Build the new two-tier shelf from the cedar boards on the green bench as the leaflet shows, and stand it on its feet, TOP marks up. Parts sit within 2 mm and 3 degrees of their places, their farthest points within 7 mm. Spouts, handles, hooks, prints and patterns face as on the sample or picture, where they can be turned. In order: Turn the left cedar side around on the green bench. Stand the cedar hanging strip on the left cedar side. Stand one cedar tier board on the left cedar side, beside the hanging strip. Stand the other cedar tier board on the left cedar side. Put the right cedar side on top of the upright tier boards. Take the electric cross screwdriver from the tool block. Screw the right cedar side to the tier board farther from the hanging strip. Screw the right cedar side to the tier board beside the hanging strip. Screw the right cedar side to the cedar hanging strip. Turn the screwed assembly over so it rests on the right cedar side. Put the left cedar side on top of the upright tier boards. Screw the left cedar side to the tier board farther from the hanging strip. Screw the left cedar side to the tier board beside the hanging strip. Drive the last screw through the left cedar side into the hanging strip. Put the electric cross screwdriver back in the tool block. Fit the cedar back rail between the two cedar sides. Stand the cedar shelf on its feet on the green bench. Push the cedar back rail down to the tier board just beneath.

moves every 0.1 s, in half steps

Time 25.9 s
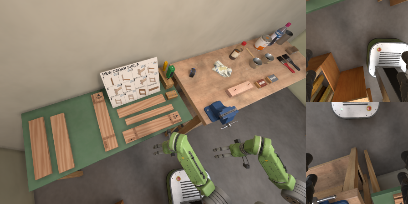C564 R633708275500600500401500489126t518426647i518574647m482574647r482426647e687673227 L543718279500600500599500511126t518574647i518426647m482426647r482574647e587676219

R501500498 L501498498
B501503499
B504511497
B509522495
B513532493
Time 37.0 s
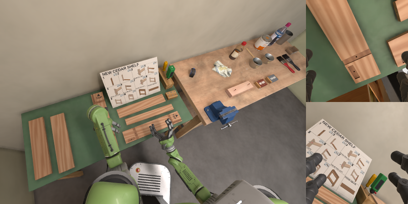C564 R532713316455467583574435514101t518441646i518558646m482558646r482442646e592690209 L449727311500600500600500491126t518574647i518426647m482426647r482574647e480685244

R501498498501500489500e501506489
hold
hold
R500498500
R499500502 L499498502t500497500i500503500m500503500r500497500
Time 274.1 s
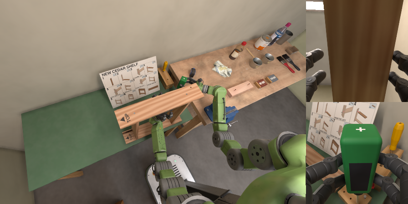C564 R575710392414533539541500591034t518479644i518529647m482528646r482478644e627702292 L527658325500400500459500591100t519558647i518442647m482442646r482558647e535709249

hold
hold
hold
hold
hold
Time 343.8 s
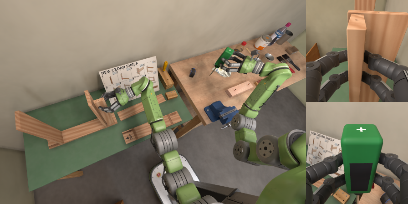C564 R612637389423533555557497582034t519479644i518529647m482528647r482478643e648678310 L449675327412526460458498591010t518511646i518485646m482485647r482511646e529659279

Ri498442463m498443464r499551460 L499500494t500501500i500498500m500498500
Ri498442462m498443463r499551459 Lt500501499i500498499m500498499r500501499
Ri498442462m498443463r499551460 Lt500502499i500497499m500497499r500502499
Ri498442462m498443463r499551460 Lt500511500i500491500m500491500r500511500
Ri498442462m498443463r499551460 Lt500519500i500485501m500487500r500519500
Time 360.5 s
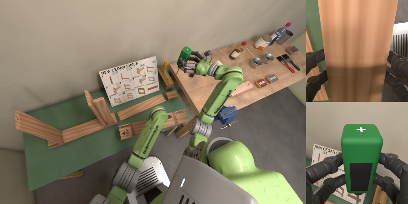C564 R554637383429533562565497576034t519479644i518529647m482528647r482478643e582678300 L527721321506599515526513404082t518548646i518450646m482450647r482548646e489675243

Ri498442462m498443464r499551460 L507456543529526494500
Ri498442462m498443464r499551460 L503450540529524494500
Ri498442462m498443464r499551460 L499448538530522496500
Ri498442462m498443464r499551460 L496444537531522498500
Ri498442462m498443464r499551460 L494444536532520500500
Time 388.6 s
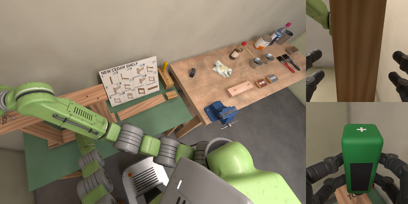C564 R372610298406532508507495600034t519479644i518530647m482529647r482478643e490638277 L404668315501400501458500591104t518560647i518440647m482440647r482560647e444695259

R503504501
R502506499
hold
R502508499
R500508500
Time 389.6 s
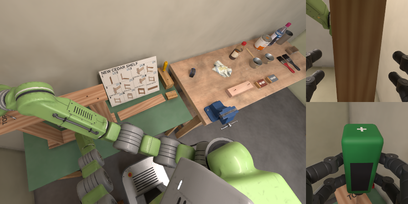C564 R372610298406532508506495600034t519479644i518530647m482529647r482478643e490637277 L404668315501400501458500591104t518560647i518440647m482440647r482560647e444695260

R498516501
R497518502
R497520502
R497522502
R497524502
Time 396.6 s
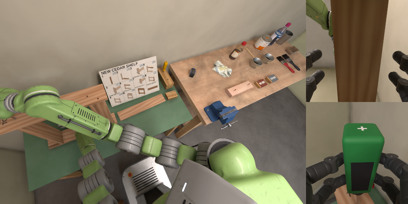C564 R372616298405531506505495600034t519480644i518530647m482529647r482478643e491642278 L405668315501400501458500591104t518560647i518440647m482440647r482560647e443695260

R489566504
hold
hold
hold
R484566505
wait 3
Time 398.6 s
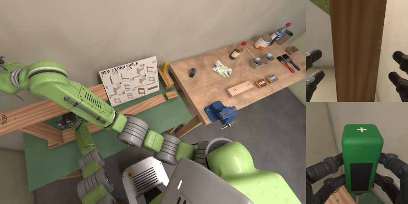C564 R384602318408534521523502597034t519479644i518530647m482528647r482478644e494633283 L404668315501400501458500591104t518560647i518440647m482440647r482560647e444695260

R552512592488522500500
R556522587488520500500e521528539
R561526583489518502500
R563534579488516503500
R566538577489516504500
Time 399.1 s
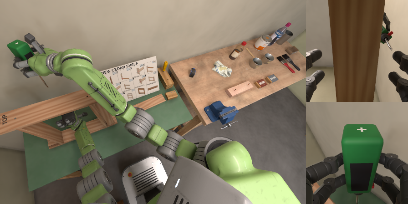C564 R399610342413536532539513591034t519479644i518530647m482528647r482478644e500641293 L403669315501400501458500591104t518560647i518440647m482440647r482560647e444695259

R568546571490514503500
R566550568491512501500
R566554565491510501500
R569556562492508502500
R571556558492508502500
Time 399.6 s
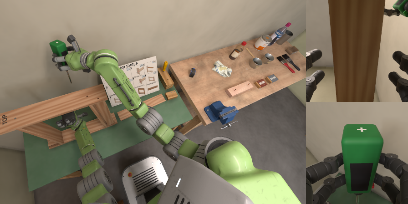C564 R416625360415537538548522585034t519479644i518530647m482528647r482478644e512653300 L403669315501400501458500591104t518560647i518440647m482440647r482560647e444695259

R574556554494508501500
R576558550494506501500
R579560546496506500500
R581560543496506500500
R582560540496504500500
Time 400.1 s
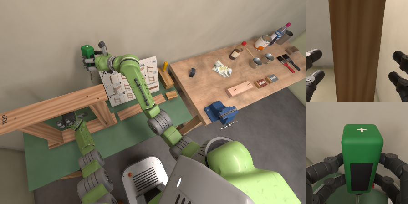C564 R437641374417539541552526581034t519479644i518530647m482528647r482478644e525666303 L404669315501400501458500591104t518560647i518440647m482440647r482560647e444695259

R582556537497504499500e549546508
R586556535497504499500
R587556532
R590554530500504500500
R591552528
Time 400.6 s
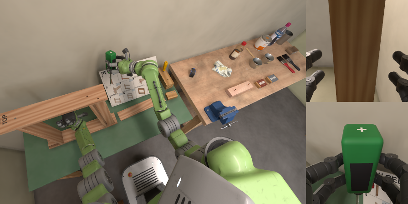C564 R457655382418539542554528579034t519479644i518530647m482528647r482478644e539678303 L404669316501400501458500591104t518560647i518440647m482440647r482560647e444696259

R591550525502504499500
R593548524502504499500
R596548520502504499500
R596546517503504498500
R598544516505504497500
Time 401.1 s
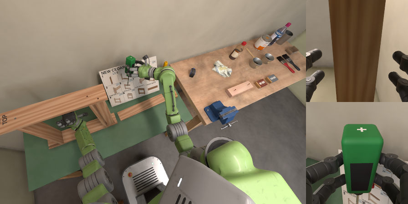C564 R485670390420539547558525578034t519479644i518530647m482528647r482478644e552686298 L404668315501400501458500591104t518560647i518440647m482440647r482560647e444696259

R598542516506504499500
R599540514506504499500
R600538513506504499500
R601536510508506498500
R602536507510506497500
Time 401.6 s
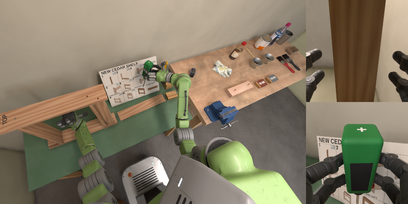C564 R512681394423537552561519577034t519479644i518530647m482528647r482478644e563693293 L404668316501400501458500591104t518560647i518440647m482440647r482560647e444696259

R602534507510506494500
R602532507510506494500
R603528504511508496500
R603528502511508496500
R604526499512508493500e524516490
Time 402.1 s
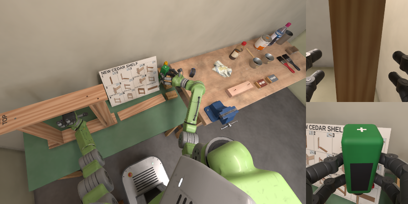C564 R540690396428534561567509574034t519479644i518530647m482528647r482478644e570696287 L404668316501400501458500591104t518560647i518440647m482440647r482560647e444695259

R603526497513508490500 Le498492504
R602526496514510492500
R591538497512508493500
R573552498509506495500
R541554499505504497500
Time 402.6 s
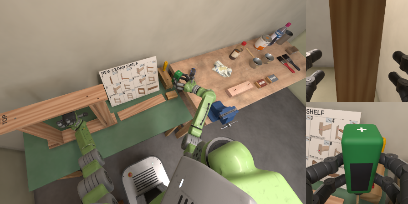C564 R563701396435532569572497570034t519479644i518530647m482528647r482478644e576700284 L404668315501400501458500591104t518560647i518440647m482440647r482560647e444695260

R512548500
R497528499501502497500
hold
hold
hold
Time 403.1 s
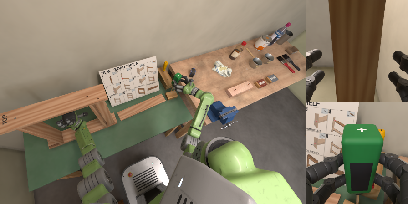C564 R563706396436533569572496569034t519479644i518530647m482528647r482478644e575701282 L404668315501400501458500591104t518560647i518440647m482440647r482560647e444695260

Ri499441460m499443461r499550465
hold
hold
R496496498
R496496498
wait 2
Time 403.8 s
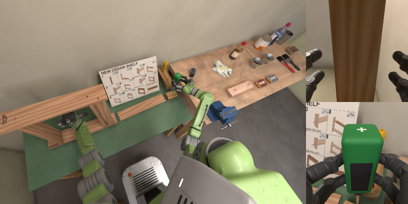C564 R563706396436533569572496569034t519479644i518530647m482528647r482478644e575701282 L404668316501400501458500591104t518560647i518440647m482440647r482560647e444695260

R505502492
R510508489
R508510490
R503510494
R500510496
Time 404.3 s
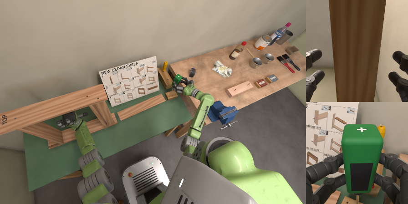C564 R564709395436533569572496569034t519479644i518530647m482528647r482478644e575702281 L404668315501400501458500591104t518560647i518440647m482440647r482560647e444695260

R499512498498500501500
R499510498
R498512497
hold
R499514498
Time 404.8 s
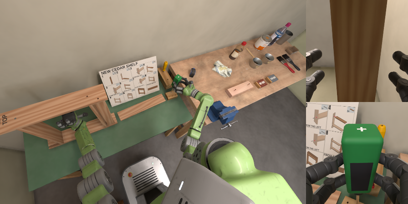C564 R564710395436532569572496569034t519479644i518530647m482528647r482478643e575702281 L404668315501400501458500591104t518560647i518440647m482440647r482560647e444695260

hold
hold
hold
hold
R501510497
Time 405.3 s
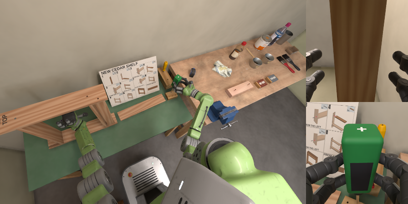C564 R564710395435532569572496569034t519479644i518530647m482528647r482478643e575702282 L404668315501400501458500591104t518560647i518440647m482440647r482560647e443695260

hold
hold
hold
hold
R501496497
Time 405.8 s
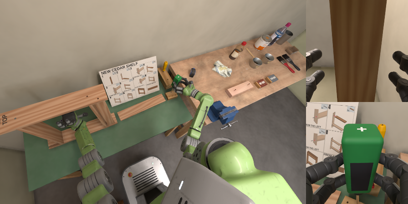C564 R564710395435532569572496569034t519479644i518530647m482528647r482478643e575702282 L404668315501400501458500591104t518560647i518440647m482440647r482560647e443695260

R501482497
R499466498
R501456497
R500452496
R496446493501500502500
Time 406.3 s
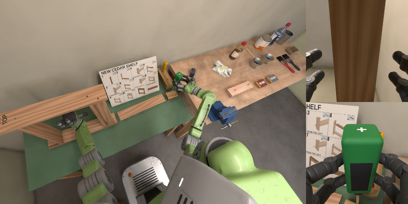C564 R564701395435533569572497569034t519479644i518530647m482528647r482478644e576700283 L404668316501400501458500591104t518560647i518440647m482440647r482560647e444695260

R480434486499502503500
R460426479497504502500e488496495
R439426471497506502500e479498489
R426430465497504502500e475498482
R423430464
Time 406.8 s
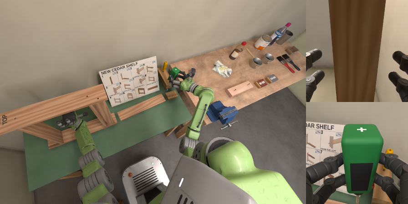C564 R550683389438534570575500566034t519479644i518530647m482528647r482478644e572699280 L404668316501400501458500591104t518560647i518440647m482440647r482560647e444695260

R427426467503500501500
R431424469504496500500
R432422471504492500500
R433420472506490499500i499441460m499443462r499550464
R434420471508488498500
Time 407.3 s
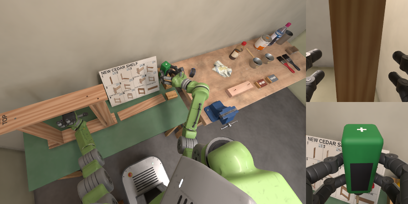C564 R531663381435532569572497570034t519479644i518530647m482529647r482478643e567695281 L404668315501400501458500591104t518560647i518440647m482440647r482560647e444695260

R434420471507486496500
R433420470509484495500
R433422470509482495500
R433422470508482493500
R433422470509482492500
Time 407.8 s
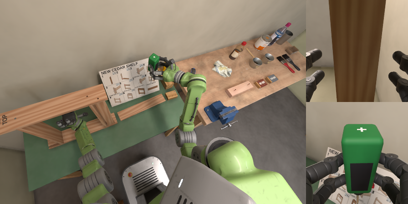C564 R515645375428532561561489578034t519479644i518530647m482529647r482478643e563686290 L404668315501400501458500591104t518560647i518440647m482440647r482560647e444695260

R432422468510480494500e472458547
R433424465510480494500e469456546
R434424463509480492500
R434426460508478493500
R435426457509478495500
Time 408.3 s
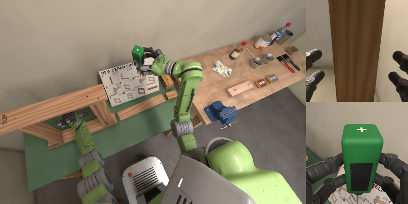C564 R494623365419533548543478588034t519479644i518530647m482528647r482478643e555673300 L404669316501400501458500591104t518560647i518440647m482440647r482560647e444695260

R434428455507480496500
R433430454505480497500
R434434451505480497500
R433436449504480500500
R429440447500482500500e453452511
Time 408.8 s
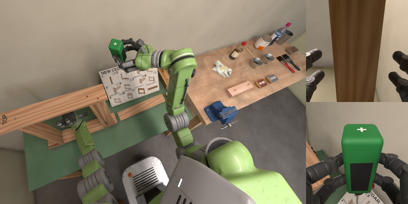C564 R475606352412533534525473593034t519479644i518530647m482528647r482478643e544657305 L404669315501400501458500591104t518560647i518440647m482440647r482560647e444695260

R428446445497482502500e450454509
R425452444493482504500
R424460445490484503500
R419468446486486504500
R416478445482488506500
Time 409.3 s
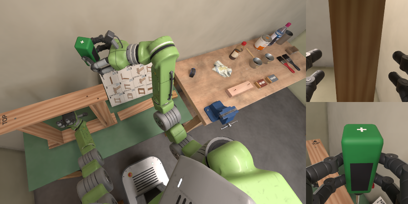C564 R455596339408534519513481597034t519479644i518530647m482528647r482478643e530646304 L404669315501400501458500591104t518560647i518440647m482440647r482560647e443694260

R417492449479492508500
R422508455479494508500
R450526471486496504500
R478536487492498502500
R498526497t500539477i499441460m499443462r499550464
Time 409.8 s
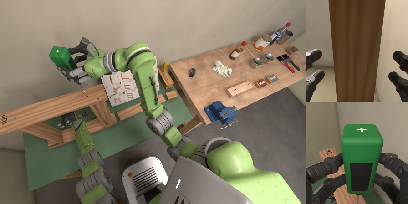C564 R437601329406533509508496600034t519479644i518530647m482529647r482478643e522647299 L403669315501400501458500591104t518560647i518440647m482440647r482560647e443694260

Ri499441460m499443462r499550464
Ri499441460m499443462r499550464
Ri499441460m499443462r499551464
Ri499441460m499443462r499551464
Ri499441460m499443462r499551464
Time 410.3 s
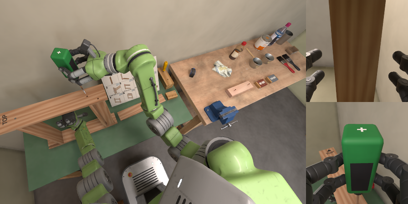C564 R438601329406533509508496600034t519479644i518530647m482529647r482478644e523649299 L404669315501400501458500591104t518560647i518440647m482440647r482560647e443694260

R506498499i499441460m499443462r499550464
Ri499441460m499443462r499550464
Ri499441460m499443462r499550464
Ri499441460m499443462r499550464
Ri499441460m499443462r499550463
Ri499441460m499443462r499550463
R504504495i499441460m499443462r499550463
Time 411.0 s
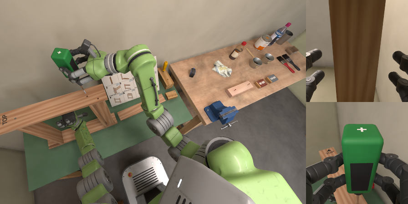C564 R438601329406533509508496600034t519479644i518530647m482529647r482478643e523649299 L404669315501400501458500591104t518560647i518440647m482440647r482560647e443694260

R502516492i499441460m499443462r499550464
R500522493i499441460m499443462r499550464e497528499
R501524495i499441460m499443462r499550463
R502522496i499441460m499443462r499550463
R503522498i499441460m499443462r499550463
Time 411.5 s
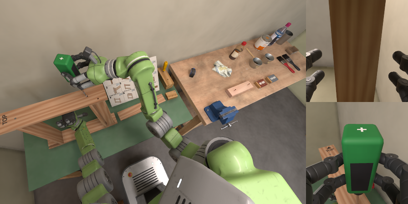C564 R437606328406532509508496600034t519479644i518530647m482529647r482478643e523654297 L404669315501400501458500591104t518560647i518440647m482440647r482560647e444695260

R503518498i499441460m499443462r499550463
R501520502i499441460m499443462r499550463
R500522507i499441460m499443462r499551463
Ri499441460m499443462r499550463
Ri499441460m499443462r499550463
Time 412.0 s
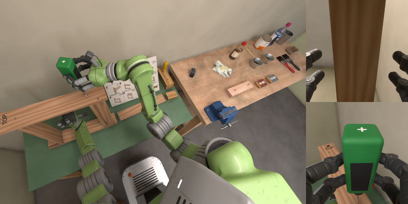C564 R437610329406532509508496600034t519479644i518530647m482529647r482478643e524657297 L404669315501400501458500591104t518560647i518440647m482440647r482560647e443695260

Ri499441460m499443462r499551463
Ri499441460m499443462r499551463
Ri499441460m499442462r499550463
Ri499441460m499442462r499550463
R506498499i499441460m499442462r499550463
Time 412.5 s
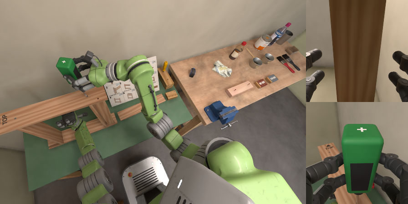C564 R437610328406532509508496600034t519479644i518530647m482529647r482478643e524657297 L404668315501400501458500591104t518560647i518440647m482440647r482560647e444695260

R504500500i499441460m499443462r499550463
R504502500i499441460m499443462r499551463
Ri499441460m499443462r499551463
R502504499i499441460m499443462r499550463
Ri499441460m499442462r499550463
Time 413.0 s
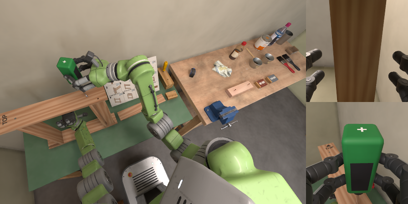C564 R438610328406532509508496600034t519479644i518530647m482529647r482478643e524657297 L404668315501400501458500591104t518560647i518440647m482440647r482560647e444695260

Ri499441460m499443462r499550463
R501504502499500498500i499441461m499442463r499550464
R501506502i499441461m499442463r499550464
R500506500i499441461m499442463r499550464
R500506500i499441461m499442463r499550464
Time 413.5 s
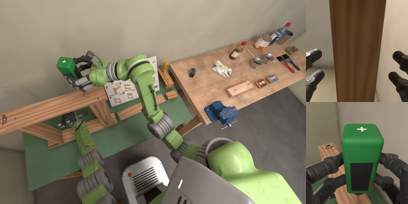C564 R438610329406532508507496600034t519479644i518530647m482529647r482478643e524657297 L404668315501400501458500591104t518560647i518440647m482440647r482560647e443695260

R498508501i499441461m499442463r499550464
Ri499441461m499442463r499550464
R499510503i499441461m499442463r499550464
Ri499441461m499442463r499550464
R499512503i499441461m499442463r499550464
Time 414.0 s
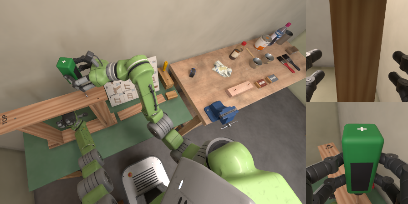C564 R437610329406532508507496600034t519479644i518530647m482529647r482478643e524657297 L404668315501400501458500591104t518560647i518440647m482440647r482560647e443695260

Ri499441461m499442463r499550464
Ri499441461m499442463r499550464
R497512502i499441461m499442463r499550464
Ri499441461m499442463r499550464
Ri499441461m499442463r499550464
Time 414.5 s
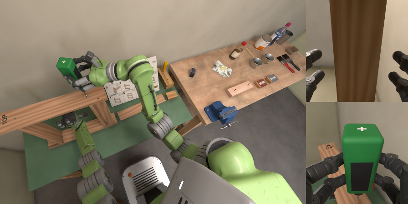C564 R437611329406532508507495600034t519479644i518530647m482529647r482478643e524657297 L404668315501400501458500591104t518560647i518440647m482440647r482560647e443694260

Ri499441461m499442463r499550464
Ri499441461m499442463r499550464
Ri499441461m499442463r499550464
R498516504i499441461m499442463r499550464
R496524505496502498500i499441461m499442463r499550464
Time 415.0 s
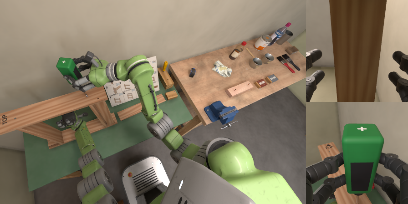C564 R437611329406532508507495600034t519480644i518530647m482529647r482478643e524658297 L404668315501400501458500591104t518560647i518440647m482440647r482560647e443694260

R492530507i499441461m499442463r499550464
R489536509497500495500t499538478i500441459m500442460r500549467
R488540512
R488542512494502494500
R488544512
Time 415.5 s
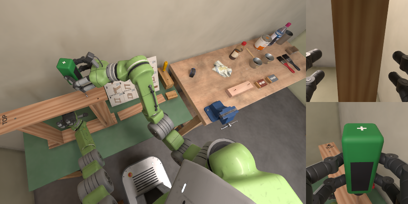C564 R437611329405532508506495600034t519479644i518530647m482529647r482478643e524658297 L405668315501400501458500591104t518560647i518440647m482440647r482560647e443694260

hold
R487544513
R487544513
R488544512
R488544512
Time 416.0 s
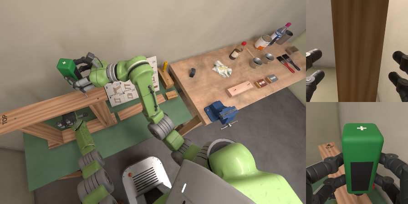C564 R437612329405532508507496600034t519479644i518530647m482529647r482478643e524658297 L405668315501400501458500591104t518560647i518440647m482440647r482560647e443694260

R488544512
hold
hold
hold
hold
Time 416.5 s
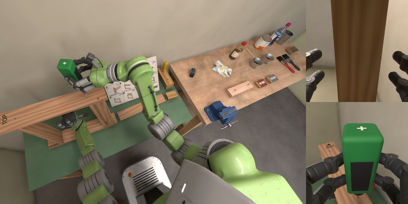C564 R437612329405532507506496600034t519479644i518530647m482529647r482478643e524659297 L404668315501400501458500591104t518560647i518440647m482440647r482560647e443694260

hold
hold
R490540511
R490542511
hold
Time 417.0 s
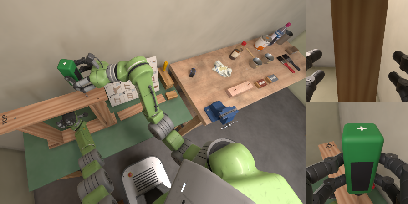C564 R437613329406532507506496600034t519479644i518530647m482529647r482478643e524659297 L404668315501400501458500591104t518560647i518440647m482440647r482560647e443694260

R490542511
R490542511
hold
R488542512
hold
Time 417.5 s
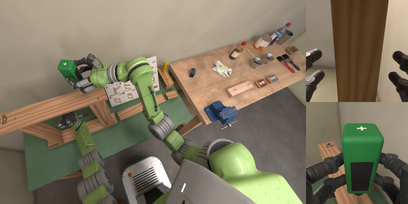C564 R437613329405532507506496600034t519479644i518530647m482529647r482478643e524659297 L404668315501400501458500591104t518560647i518440647m482440647r482560647e443694260

R490542511
R490542511
hold
R488542512
hold
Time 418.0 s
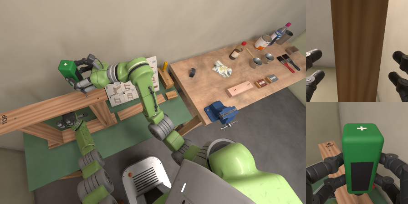C564 R437614329405532507506496600034t519479644i518530647m482529647r482478643e525660297 L404668315501400501458500591104t518560647i518440647m482440647r482560647e443694260

hold
hold
R490540511
hold
hold
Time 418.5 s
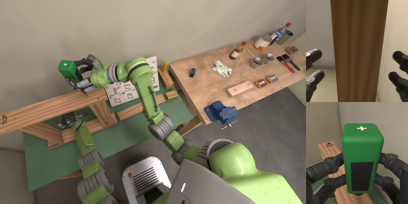C564 R437614329406532507506496600034t519479644i518530647m482529647r482479643e525660297 L404668315501400501458500591104t518560647i518440647m482440647r482560647e443694260

hold
R493540511
R494540510
hold
R492542510
